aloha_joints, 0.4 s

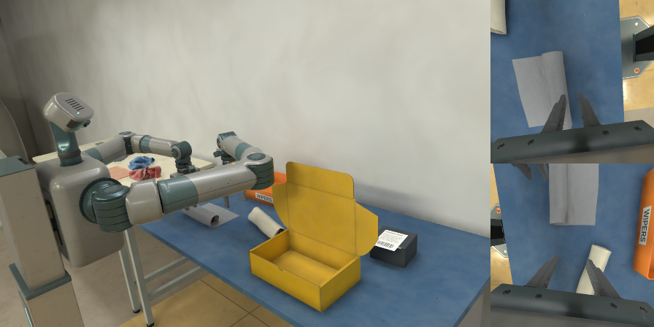R joints 91 23 -86 95 -89 94 -9, 616 -67 128, 0 0 -100, 99 -16 0, 70. L joints 90 38 -93 117 89 -88 -11, 530 151 82, 0 0 -100, -100 0 0, 30. Torso joints 621. Base. Camera -249 -1208 751, 61 73 -31, 74 -66 -11
[1.577, 0.657, -1.618, 2.036, 1.554, -1.527, -0.193, 0.24, 1.586, 0.403, -1.505, 1.664, -1.555, 1.639, -0.149, 0.55, 0.621, 0.000, 0.000, 0.000]

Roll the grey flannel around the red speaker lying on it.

[1.547, 0.644, -1.636, 1.999, 1.518, -1.504, -0.221, 0.24, 1.586, 0.403, -1.505, 1.666, -1.556, 1.638, -0.147, 0.55, 0.621, 0.000, 0.000, 0.000]
